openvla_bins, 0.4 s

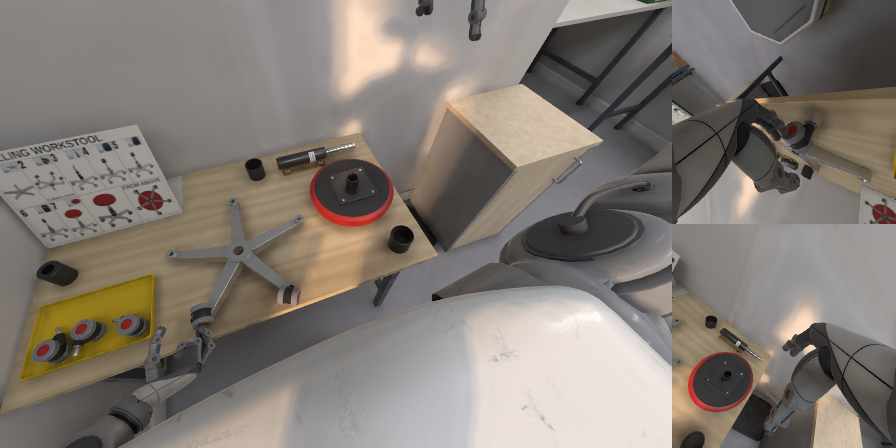R 187 -347 417, 0 54 84, -42 -76 49, 104, tips 9 -10 133, 26 112 135, 7 113 135, -11 43 72. L -354 251 567, -29 -70 65, -75 -26 -61, 63, tips 12 -11 134, 25 -91 135, 7 -91 135, -11 -43 71. Base. Head -25 57. Camera 1413, 0 -54 -84

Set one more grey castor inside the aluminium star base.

128 128 128 128 128 128 255 128 128 128 128 128 128 128 128 128 128 128 128 101 121 120 88 165 141 156 128 128 128 128 128 128 128 128 128 128 128 128 128 128 128 128 128
